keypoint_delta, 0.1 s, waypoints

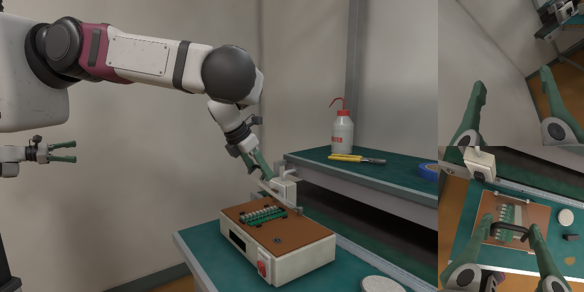R 102 230 695, 45 86 22, 45 0 -90, 67. L -621 225 1050, 88 11 47, 39 40 -83, 100. Camera 458, -1 22 98, 100 5 0

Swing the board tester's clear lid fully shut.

R475537487490506491487506500 L499500499
